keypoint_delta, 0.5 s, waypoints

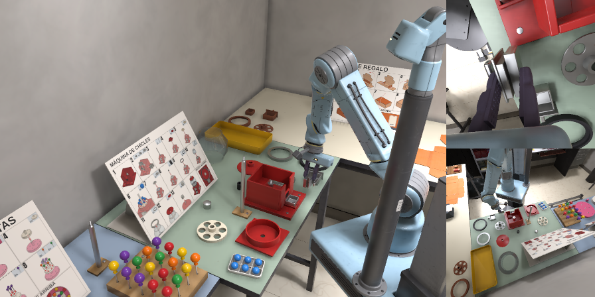R 309 834 1246, -15 96 -22, -81 0 58, 22. Base. Camera 918, 0 50 86, 100 0 0

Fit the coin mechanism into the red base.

R478432421488500511522500484 B500500500
